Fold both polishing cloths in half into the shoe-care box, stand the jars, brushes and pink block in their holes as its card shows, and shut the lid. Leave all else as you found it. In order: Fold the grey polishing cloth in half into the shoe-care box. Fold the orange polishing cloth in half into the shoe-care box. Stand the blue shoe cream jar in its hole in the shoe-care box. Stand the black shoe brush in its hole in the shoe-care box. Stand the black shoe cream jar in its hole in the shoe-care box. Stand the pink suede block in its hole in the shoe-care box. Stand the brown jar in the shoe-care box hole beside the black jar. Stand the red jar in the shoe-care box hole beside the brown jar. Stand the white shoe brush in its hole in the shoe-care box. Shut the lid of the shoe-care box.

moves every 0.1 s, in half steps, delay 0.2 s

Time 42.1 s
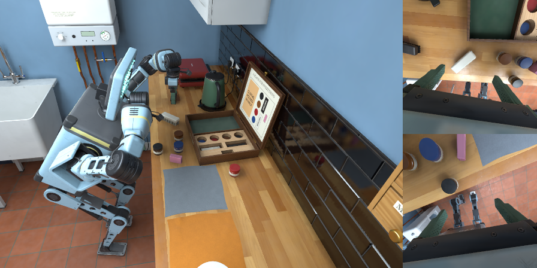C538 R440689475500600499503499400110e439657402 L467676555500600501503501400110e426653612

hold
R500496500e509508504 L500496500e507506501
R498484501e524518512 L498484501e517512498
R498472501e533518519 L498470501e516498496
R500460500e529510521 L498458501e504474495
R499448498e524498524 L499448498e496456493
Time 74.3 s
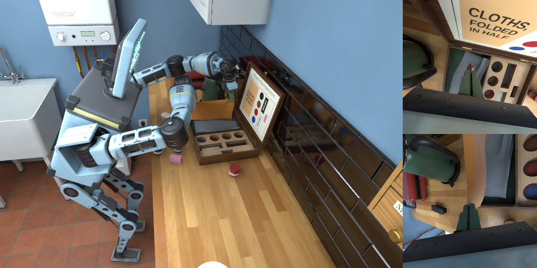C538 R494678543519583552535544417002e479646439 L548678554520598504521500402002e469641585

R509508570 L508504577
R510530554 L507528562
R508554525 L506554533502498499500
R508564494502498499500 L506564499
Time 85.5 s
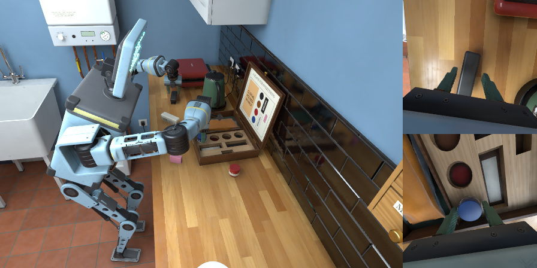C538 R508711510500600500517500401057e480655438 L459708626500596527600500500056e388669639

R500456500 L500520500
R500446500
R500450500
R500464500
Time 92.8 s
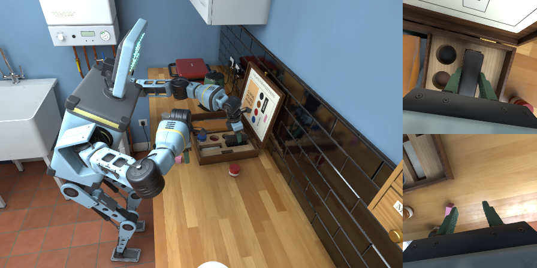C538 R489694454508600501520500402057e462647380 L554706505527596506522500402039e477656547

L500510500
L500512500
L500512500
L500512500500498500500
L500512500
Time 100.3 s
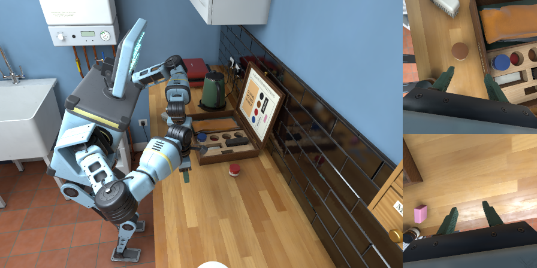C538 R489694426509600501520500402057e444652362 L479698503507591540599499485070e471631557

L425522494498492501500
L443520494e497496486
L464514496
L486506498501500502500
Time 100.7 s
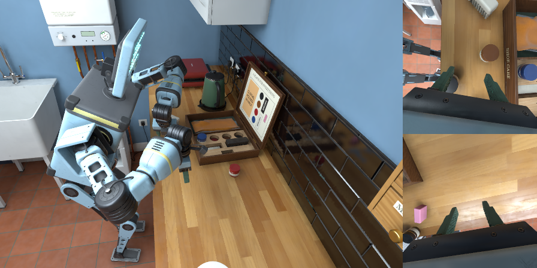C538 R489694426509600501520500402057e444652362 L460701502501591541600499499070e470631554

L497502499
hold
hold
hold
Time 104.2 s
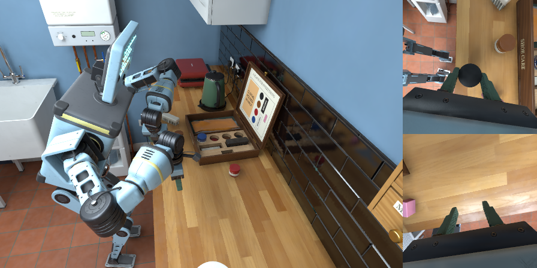C538 R483694416509600501520500402057e438652352 L452699492501592540600500499049e463629544

R500500504 L620494537502546499500
R497504524501506497500 L620500537501546497500e503516541
R495508547500512496496 L622500536501546497500e501514540
R491512574499516494500 L622500536499544498500e501518538
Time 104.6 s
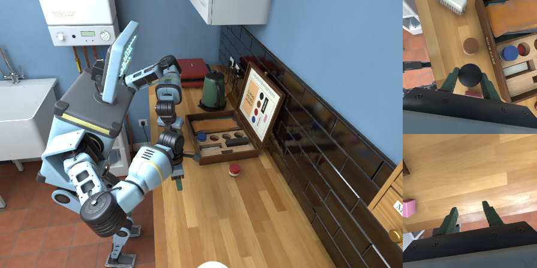C538 R483694416509600501520500402057e438652352 L475694499512592538595501469049e463631554

R491516595500520491496 L622502536499544498500e503520532
R489518605502524490500 L622500536499546498500
R486518604502524490497 L621500534501546497500
R486518604502524490500 L621500534501546497500
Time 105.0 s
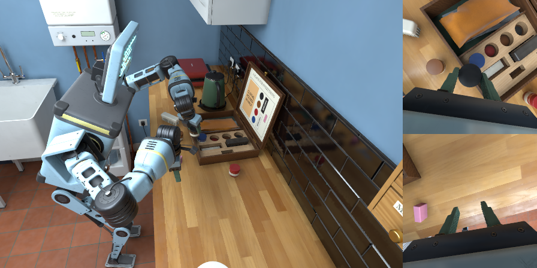C538 R482697431514599500508498400050e447649360 L500694506524592532580500440049e464635562

R488516603502524490497e561478599 L620500532501546497500
R488518603502526490500 L621500534499546498500
R488516599502524490500 L620500532499546498500
R491514582501520493500 L619500530499544498500
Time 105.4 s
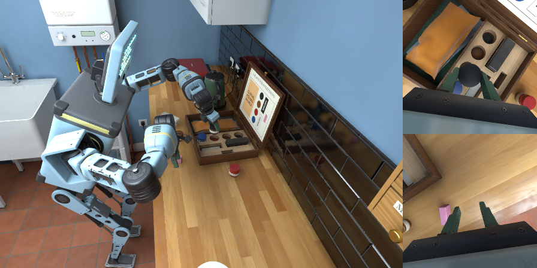C538 R479701453521598497490499400044e462645379 L526694514534591523556500417049e465640566

R492510558502514495500 L611504528501542497500
R495506530501508497500 L587518520501534497500
R498502510501502497497 L557534511501522497500
R501500502500500500497 L530542505499512498500
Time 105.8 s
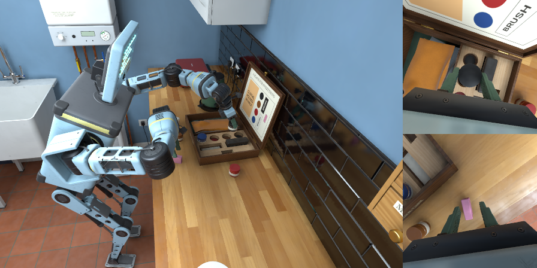C538 R477704471526596493475500403044e469644399 L551694521539592511527500404049e468647562

R500500500500498500497 L511542499
L502528499
hold
L499500498
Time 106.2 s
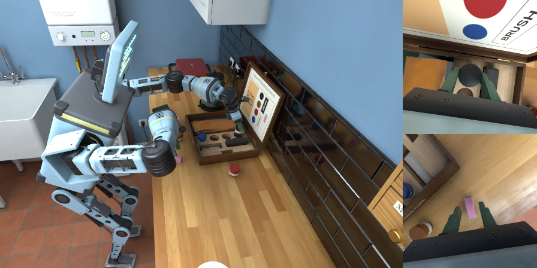C538 R477704472527596493475500403041e470644401 L559702523540591506516500401049e470653558

hold
hold
L500502500
L498506501
L498508501
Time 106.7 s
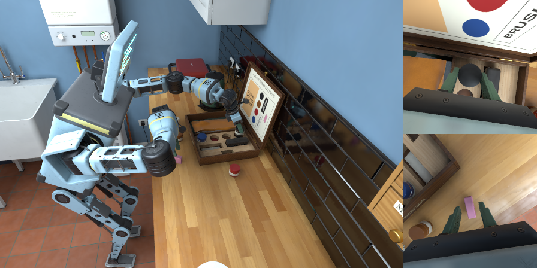C538 R477704472527596493475500403041e470644400 L559703523541591506516499401049e470654558

L498510501
L500510500
L500512500
L499510498
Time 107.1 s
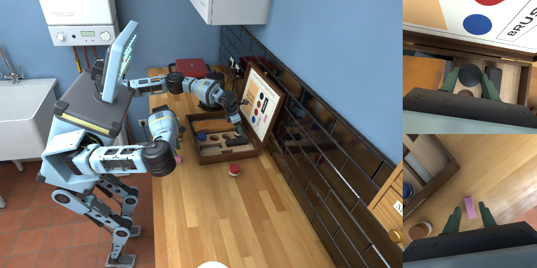C538 R477704472527596493475500403041e470644400 L559705523540591506516499401049e470655559

L500510500
L500510500
L500512500
L500512500
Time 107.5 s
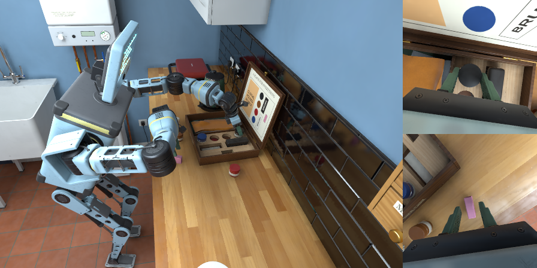C538 R477704472527596493475500403041e470644400 L559708523540591506516499401049e470656559

L500510500
L500508500
hold
hold
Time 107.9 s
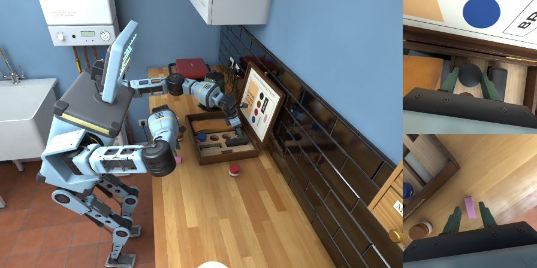C538 R477704472527596493475500403041e470644400 L559710523541591506516499401049e470657559

R497520504 L500504500500500500510
R496540505501500502497 L500504500500500500508
R494548505
R494542505500500500474 L500496500
R496528505 L499484498
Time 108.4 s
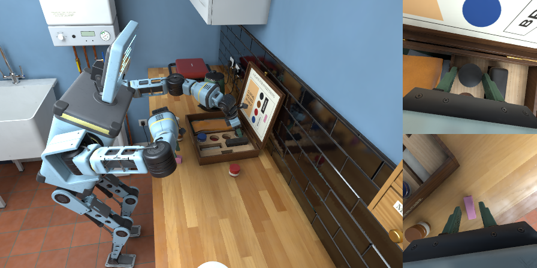C538 R476708473526596493475500403040e471646401 L559711523541591506516500401057e470657559

L500470500
L500456500
L500446500
R498506501500500500492 L502448499
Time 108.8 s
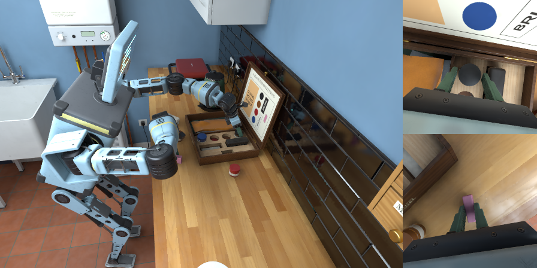C538 R476713473527596493475500403020e472649402 L559708523541591506516500401057e470656559

L500464500
L500482500
L501494502
hold
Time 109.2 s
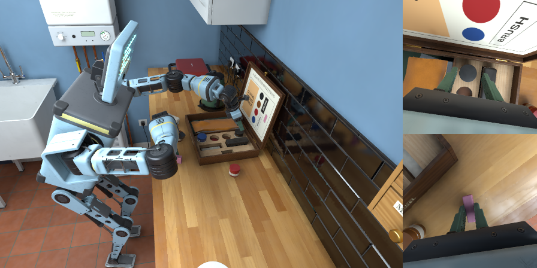C538 R476713473527596493475500403020e472649403 L559698522541591506516500401057e469651558

hold
R500484500 L479500502499502503500
R500460500e492470493 L453500504501504506500
R505430502e492474497 L427496507500508509500e480476567
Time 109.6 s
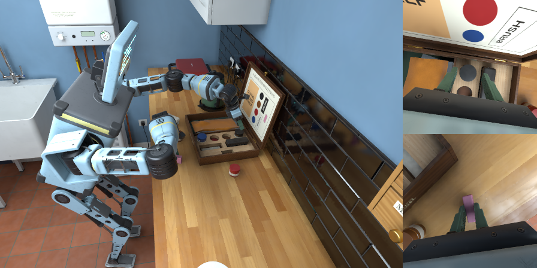C538 R476713473526596493475500403020e472649402 L558697522541591506516500401057e469651558

R515416503500498500500e486456491 L406496506499510512500
R549432508500490500500 L397494506499512512500
R583460517500480500500 L395500505500512513500
R606486522500476500500 L395502507499512516500
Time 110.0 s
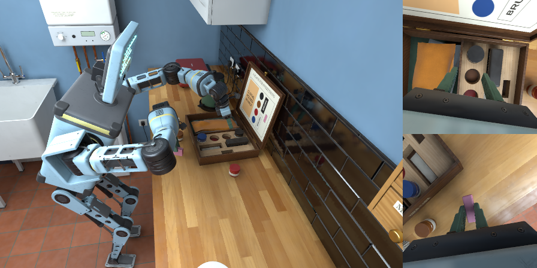C538 R479698474527596494476500403020e470643401 L541696524535594504510501400057e465647571

R614496524500476500500 L395498507499512516500
R616502523499474498500 L395496505499512516500
R616502523501474497500 L395496505500512513500
R616502523501476497500 L395498507500512513500e468490543
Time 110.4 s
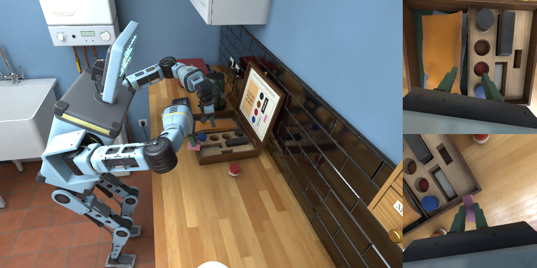C538 R501695479526597498493500400020e471643404 L519696525526597501501501400057e459644585

R613502522501476497500 L395498507499512516500e468490542
R607502523501476497500 L397496506499512516500
R599506521500478500500 L404498507500510513500
R579516518499482498500 L421496505501508511500
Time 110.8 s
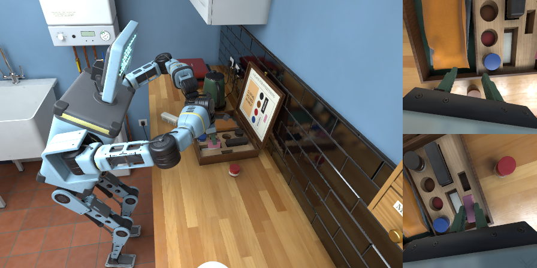C538 R525696483526596503512500401020e473648413 L496696527516599499492501400057e452642595

R551534512501488497500 L437500504500506509500
R528544506 L462500500499504507500
R511542503
R503530501 L498500501
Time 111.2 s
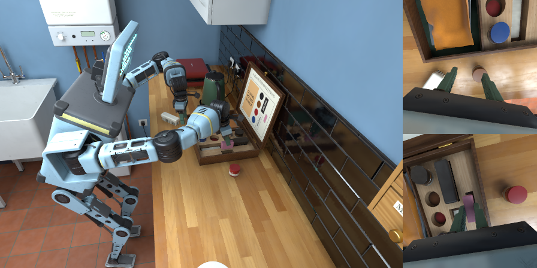C538 R540700486526596507523501403020e474653426 L481695528510600499486500401057e447643600

R500514500
L500500500
hold
hold
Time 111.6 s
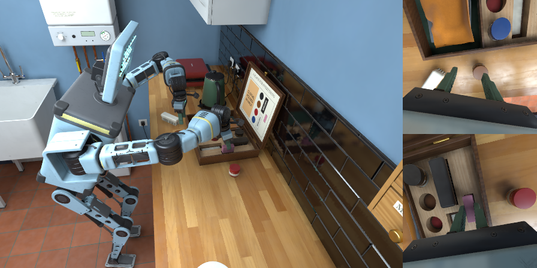C538 R540705487526596507523501403020e474656426 L480695528508600499486500401057e447643601

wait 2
R502500499500498500500
R502502499
R500506500
R500510500
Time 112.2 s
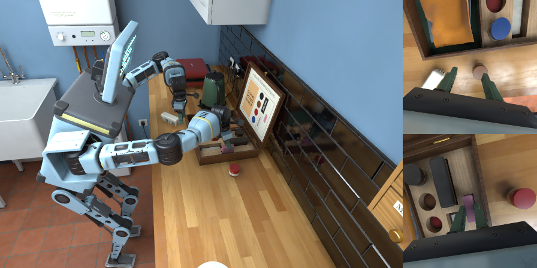C538 R541706487526596507524501403020e474656426 L480695528508600499486500401057e447643601

R500512500
R500512500
R500510500
R500510500
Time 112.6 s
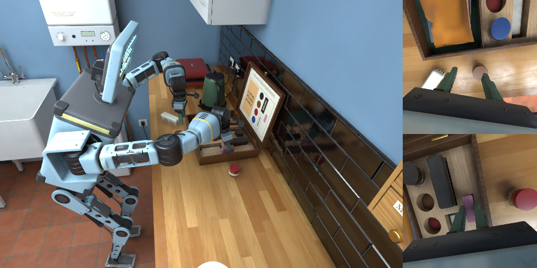C538 R541708487526596507524501403020e475657426 L480695528508600499486500401057e447643601

R500510500
R500512500
R500510500
R500506500
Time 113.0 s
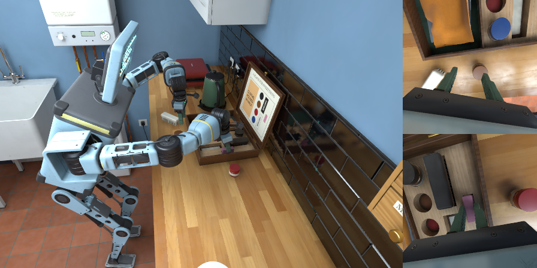C538 R541710487526596507524501403020e475658426 L480695528508600499486500401057e447643601

hold
hold
R500504500500500500510 L497508490499492498504
R500504500500500500509 L492518480500482496510e509492486
L485528467500472496500
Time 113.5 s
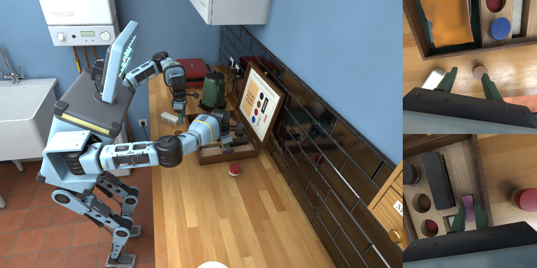C538 R541711487526596507524501403022e475659426 L480695528509600499487500401057e447643601

R500496500 L483530459499466494503
R500484500 L486528464500470496500
R500470500 L489522474500478496500
R500454500 L493512486499486498500
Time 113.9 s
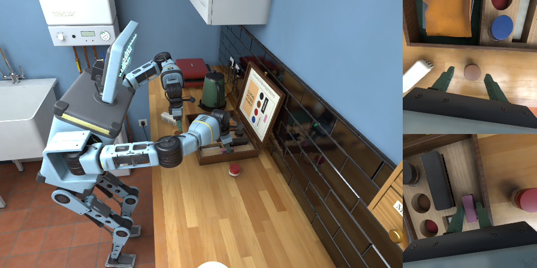C538 R541711487526596507524501403029e475659426 L477701520513599501508500400070e450642596

R500446500 L497504495
R500450500 L500500500500500500500
R500464500 L500500500
R500482500
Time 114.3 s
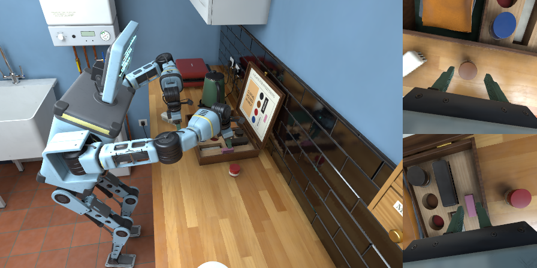C538 R541701486526596507524501403029e474655426 L476703518514599502517500401070e453642593

hold
hold
L500512500
L498524501500500500497
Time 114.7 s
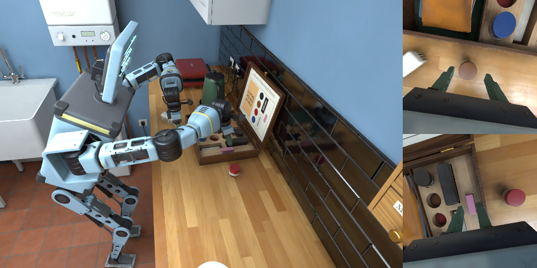C538 R541698486526596507524501403029e474652427 L476703518514599502516500401070e453642593

R501500502 L498534501
L499536503
L499536503e504514500
L498530501500500500475e504508498
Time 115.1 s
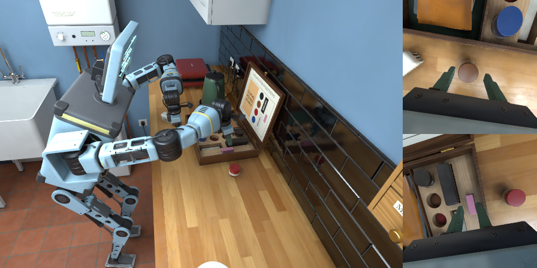C538 R541698487526596507524501403029e474652427 L476709518514599502516500401067e454644593

L498516501
L498506501
R500498500
hold
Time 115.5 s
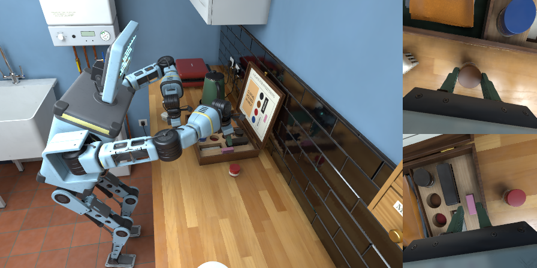C538 R541698487526596507524501403029e474653427 L475713518514599502516500401049e454646593

hold
R503504480501500497508 L500480500500500500490
R509506457500502496521 L500456500
R515510429500506491500 L504428500
R518514414502506487534 L515416499
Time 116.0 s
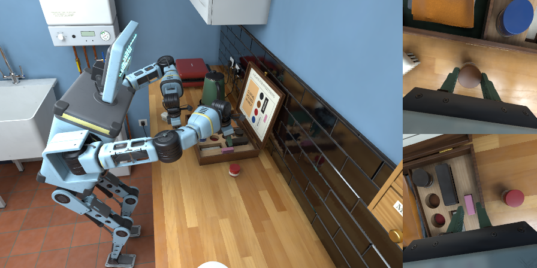C538 R541698484528596507524500403029e474653425 L475711519514599502516500401049e454646593

R518516405502506487500e492502407 L549432499e496470488
R519516407502508487536 L583456500e509484478
R518512425502506490500 L606480501e519500472
R513508446501504493500 L615494501e526508464
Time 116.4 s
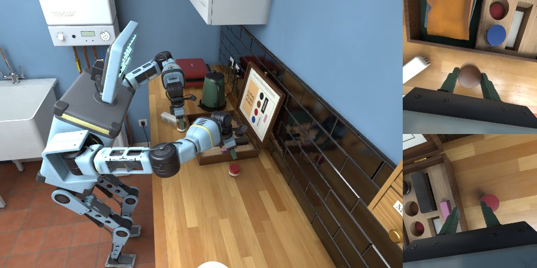C538 R545701466536593507519500402056e473653408 L483696518514599502516500401049e452639592

R507504474 L618502502
R502504490 L618502502
L618502502
L618502502
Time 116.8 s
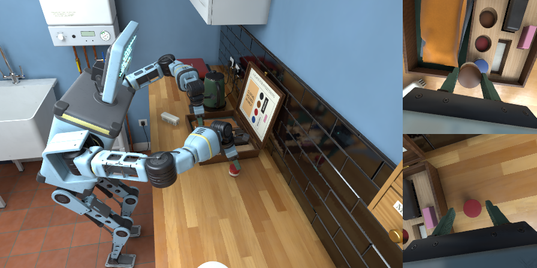C538 R547703456540591507517500401070e471654398 L507695518513599502516500401049e458641584

L609502502
L601504499
L579516500
L555532501502498499500
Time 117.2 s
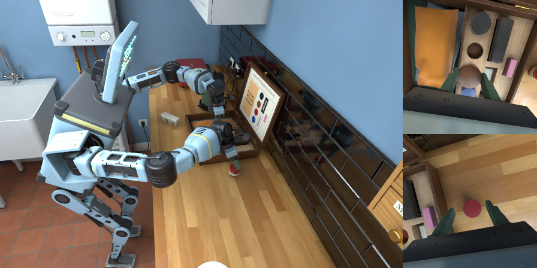C538 R547703456540591506517500401070e471654398 L531695519513599502516500401049e465645571

L530542502
L513544500
L504532500
L500514500
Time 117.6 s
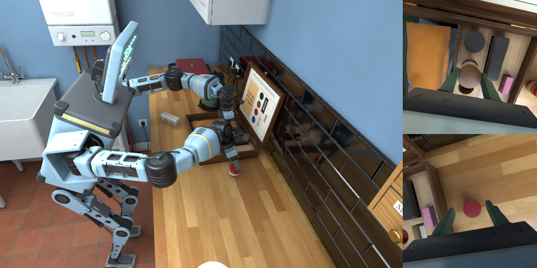C538 R547703456540591506517500401070e471654398 L541701519513599503517500401049e469650560

hold
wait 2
L500502500
L500506500
L500510500
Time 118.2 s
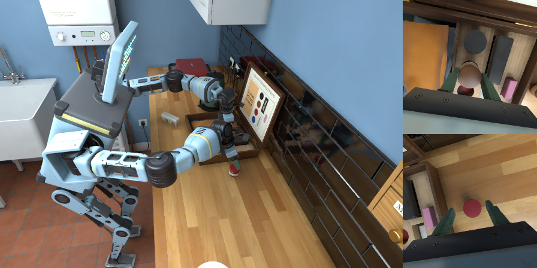C538 R547703456540591506517500401070e471654398 L541705519513599503517500401049e469652560

L500510500
L500510500
L500510500
L499510498
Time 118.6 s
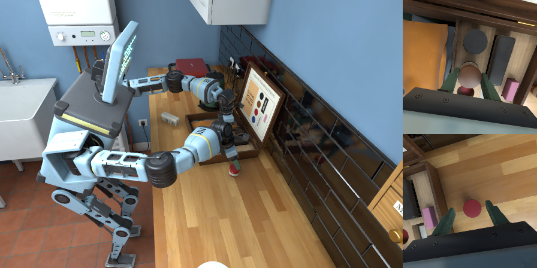C538 R547703456540591506517500401070e471654398 L542706519513599503517500401049e469653560

L499510498
L500512500
L500512500
L500512500
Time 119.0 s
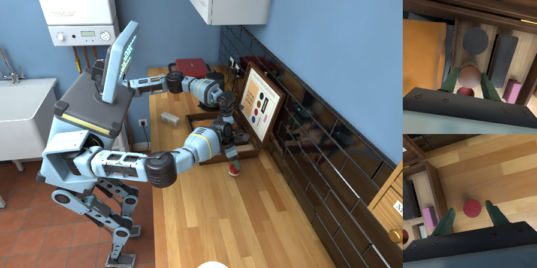C538 R547703456540591506517500401070e471654398 L541709519513599503517500401049e470654560

L500508500
L500504500
hold
hold
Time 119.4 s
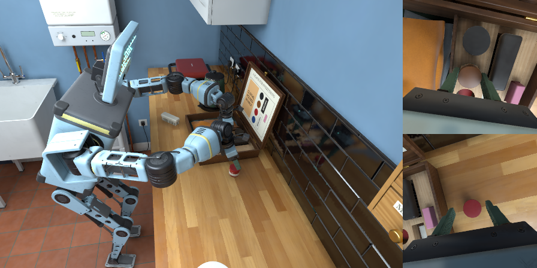C538 R547703456540591506517500401070e471654398 L542711519514599503517500401049e470655560

R499512498 L500502500500500500510
R499526498500500500497 L500502500500500500508
R498536496 L500502500
R498536496 L500498500
R498534496 L500486500
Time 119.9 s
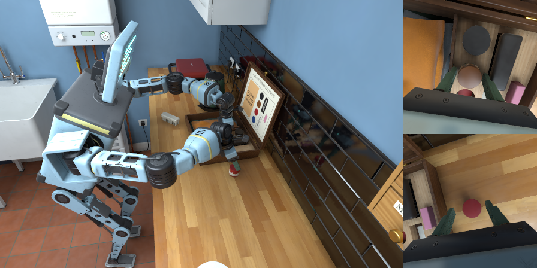C538 R547705456540591506517500401067e471655397 L541711519514599502517500401057e470656561

R497530499502500499475 L500470500
R497518499 L500454500e497474495
R500506500 L500446500e497466490
L500450500
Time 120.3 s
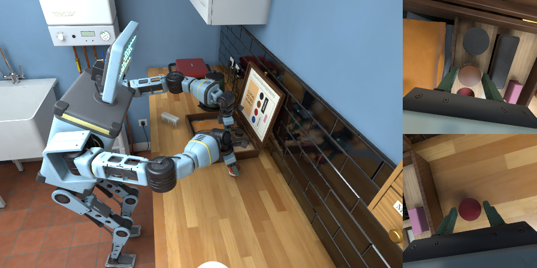C538 R546713455540591507517500401053e471659396 L542708519514599503517500401057e469654560

L499464498
L502482499
R500504500499500503490
hold
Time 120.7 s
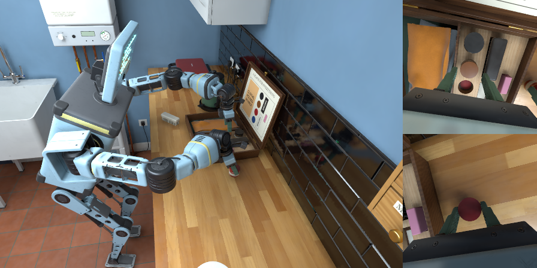C538 R546713455541591507517500401049e471659396 L541698519514599503517500401057e469648559

hold
R500504500500500500500 L500500500
hold
hold
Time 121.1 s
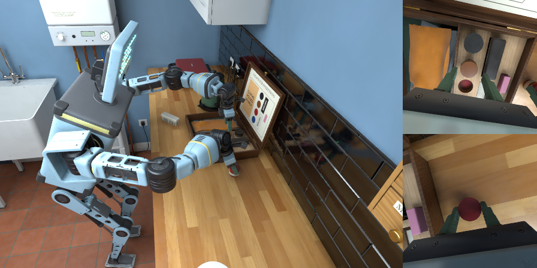C538 R546713455540591507517500401049e471659396 L542698519514599503517500401057e469648558

R500482500 L480502510499506503500
R500458500 L457504522499512503500
R500428504 L431504536501518502500
R494418514 L413504545502524504500
